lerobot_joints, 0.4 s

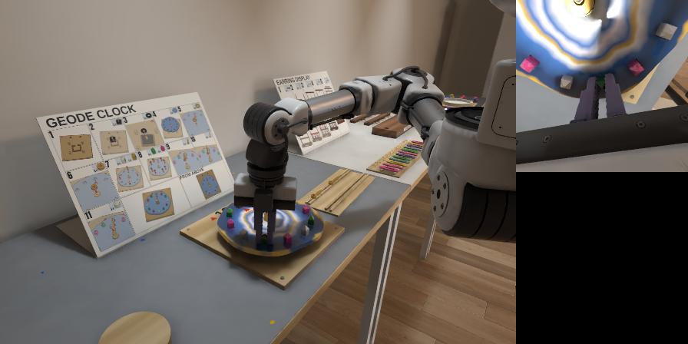R joints 50 102 -85 137 -78 85 -45, 547 108 59, 1 -1 -100, -74 -67 0, 11. Torso joints 601. Base. Camera 127 479 426, 71 -59 -38, -64 -77 1
{"j1.pos": 50.2, "j2.pos": 102.2, "j3.pos": -85.0, "j4.pos": 137.3, "j5.pos": -78.5, "j6.pos": 84.7, "j7.pos": -45.0, "grip.pos": 10, "t1.pos": 600.9, "forward.pos": 0.0, "left.pos": 0.0, "turn_left.pos": 0.0}

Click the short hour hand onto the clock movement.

{"j1.pos": 50.6, "j2.pos": 102.6, "j3.pos": -83.8, "j4.pos": 137.1, "j5.pos": -77.4, "j6.pos": 85.2, "j7.pos": -45.4, "grip.pos": 20, "t1.pos": 601.1, "forward.pos": 0.1, "left.pos": -0.2, "turn_left.pos": 0.0}
